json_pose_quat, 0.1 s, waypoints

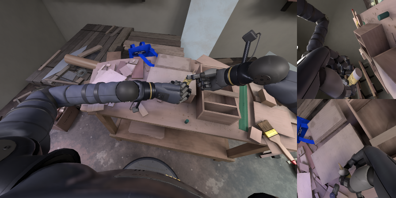R 484 -89 978, 7 92 -39, 61 -35 -71, 4, tips 15 34 124, 16 62 125, 6 45 62, -10 43 56, -22 42 51. L 442 -60 965, 84 -51 -21, 52 86 0, 30, tips 15 -16 124, 15 -77 125, 6 -44 74, -10 -41 66, -21 -39 59. Camera 120 14 1317, 56 11 -82, 19 -98 0
{"right": {"position": [0.484, -0.089, 0.978], "rotation": [0.512, -0.796, -0.249, -0.204], "gripper": 0.004, "thumb": [0.015, 0.034, 0.124], "index": [0.016, 0.062, 0.125], "middle": [0.006, 0.045, 0.062], "ring": [-0.010, 0.043, 0.056], "little": [-0.022, 0.042, 0.051]}, "left": {"position": [0.442, -0.060, 0.965], "rotation": [0.604, 0.209, 0.751, -0.170], "gripper": 0.030, "thumb": [0.015, -0.016, 0.124], "index": [0.015, -0.077, 0.125], "middle": [0.006, -0.044, 0.074], "ring": [-0.010, -0.041, 0.066], "little": [-0.021, -0.039, 0.059]}}

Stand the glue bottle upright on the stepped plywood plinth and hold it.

{"right": {"position": [0.509, -0.083, 1.002], "rotation": [0.491, -0.794, -0.279, -0.223], "gripper": 0.000, "thumb": [0.017, 0.053, 0.117], "index": [0.019, 0.044, 0.118], "middle": [0.006, 0.045, 0.063], "ring": [-0.011, 0.043, 0.055]}, "left": {"position": [0.431, -0.064, 0.955], "rotation": [0.572, 0.209, 0.777, -0.159], "gripper": 0.031, "thumb": [0.015, -0.015, 0.124], "index": [0.015, -0.078, 0.126], "ring": [-0.010, -0.041, 0.067], "little": [-0.021, -0.039, 0.060]}}
